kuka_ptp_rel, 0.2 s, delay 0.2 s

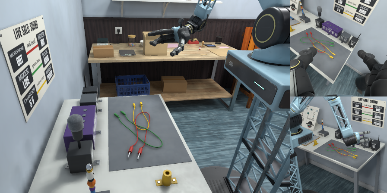R joints 84 38 11 122 59 68 -78, 408 -376 311, 74 52 -42, 63 -76 16, 115, tips 0 -73 176, 30 124 156, 0 65 178, -30 124 156. Torso joints 621. Base. Camera 544 669 572, -4 -88 -48, -100 2 3

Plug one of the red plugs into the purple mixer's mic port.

PTP_REL {A1 -4.54, A2 -0.14, A3 0.94, A4 -0.11, A5 -5.31, A6 -3.77, A7 -2.82}
GRIP(86.1)
SET_thumb({thumb_x 0.0, thumb_y 4.8, thumb_z 0.0})
SET_middle({middle_x 0.0, middle_y -7.4, middle_z 0.0})
